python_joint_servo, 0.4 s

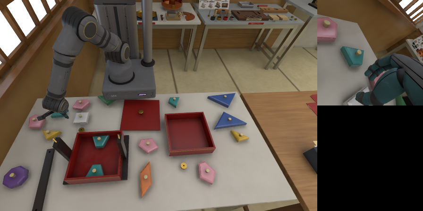R joints 23 35 -17 114 -28 54 139, 253 -283 82, 0 0 -100, -92 -39 0, 34, tips 12 16 104, 20 62 105, 6 62 105. Torso joints 593. Base. Camera 786 114 754, -63 10 -77, 11 99 4
arm.servo_j([0.408, 0.605, -0.302, 1.992, -0.482, 0.950, 2.417])
arm.gripper.move(0.034)
arm.move_thumb(0.012, 0.016, 0.104)
arm.move_index(0.020, 0.062, 0.105)
arm.move_middle(0.006, 0.062, 0.105)
torso.move(0.593)
base.move(0.000, 0.000, 0.000)

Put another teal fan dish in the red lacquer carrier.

arm.servo_j([0.658, 0.779, -0.377, 1.753, -0.321, 1.032, 2.343])
arm.move_thumb(0.013, 0.016, 0.104)
